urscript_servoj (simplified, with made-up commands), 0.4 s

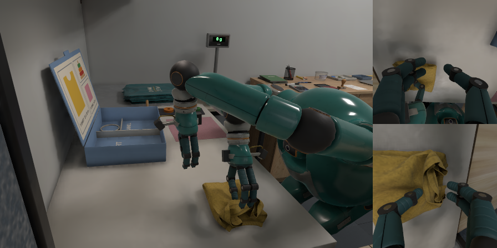R joints 137 23 -73 78 98 -70 -4, 491 227 809, 4 43 -90, -1 90 43, 45, tips 0 -32 145, 12 31 146, -12 30 146. L joints 143 51 -80 64 -72 106 -42, 614 121 886, -7 0 -100, 0 -100 0, 33, tips 0 25 145, 12 -25 147, -12 -25 147. Torso joints 225. Base. Camera 777 671 1243, -25 -88 -40, -97 26 4
right: servoj([2.3871, 0.4008, -1.2823, 1.3613, 1.7124, -1.2239, -0.0727])
right: rq_move(163)
right: set_thumb([0.000, -0.032, 0.145])
right: set_index([0.012, 0.031, 0.146])
right: set_middle([-0.012, 0.030, 0.146])
left: servoj([2.4881, 0.8841, -1.4008, 1.1248, -1.2529, 1.8463, -0.7417])
left: rq_move(188)
left: set_thumb([0.000, 0.025, 0.145])
left: set_index([0.012, -0.025, 0.147])
left: set_middle([-0.012, -0.025, 0.147])
set_torso([0.225])
set_base([0.000, 0.000, 0.0000])

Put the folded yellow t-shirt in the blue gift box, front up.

right: servoj([2.3905, 0.3858, -1.2804, 1.3428, 1.7111, -1.2255, -0.0757])
right: rq_move(164)
right: set_thumb([0.000, -0.031, 0.145])
right: set_index([0.012, 0.030, 0.146])
left: rq_move(187)
left: set_thumb([0.000, 0.026, 0.145])
left: set_index([0.012, -0.026, 0.147])
left: set_middle([-0.012, -0.026, 0.147])
